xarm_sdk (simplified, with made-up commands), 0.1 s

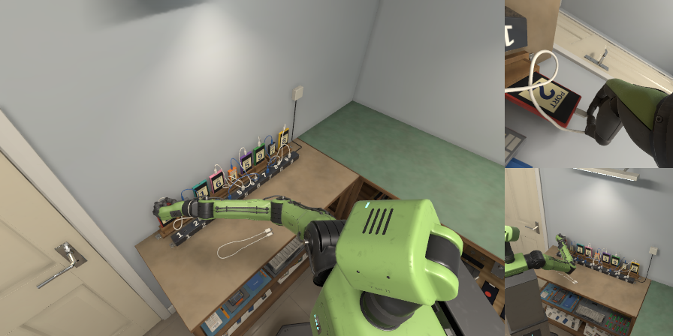R 603 -550 193, 62 -77 -13, 78 63 -1, 0, tips 13 39 107, 19 52 110, 7 45 62, -10 44 56. Base. Camera 263 126 1041, -5 -70 -72, -100 9 -3
arm.set_servo_cartesian([602.8, -550.1, 192.7, -176.2, 82.5, 132.4])
arm.set_gripper_position(0)
arm.move_thumb(13.4, 39.0, 106.6)
arm.move_index(18.8, 52.2, 109.7)
arm.move_middle(6.7, 45.2, 62.5)
arm.move_ring(-10.0, 43.7, 56.0)
base.move(0.0, 0.0, 0.0)

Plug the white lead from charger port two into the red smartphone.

arm.set_servo_cartesian([604.6, -554.5, 189.2, -175.2, 81.5, 133.0])
arm.move_thumb(20.3, 60.4, 91.0)
arm.move_index(24.0, 30.8, 91.2)
arm.move_middle(6.7, 45.2, 62.6)
